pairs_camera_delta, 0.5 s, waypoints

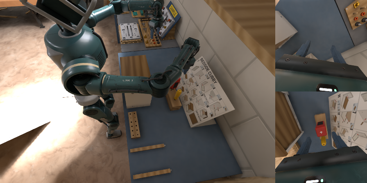R 264 -118 812, -2 56 83, 98 -16 13, 70. L 135 -444 992, 0 55 83, 65 -63 42, 70. Base. Camera 1712, 1 -53 -85

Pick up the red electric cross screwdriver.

R: position x=-4 y=+60 z=+91 rotation rx=+0.0 ry=-0.7 rz=-0.5 | L: position x=+0 y=+0 z=+0 | base forward=+0 left=+0 turn_left=+0.0
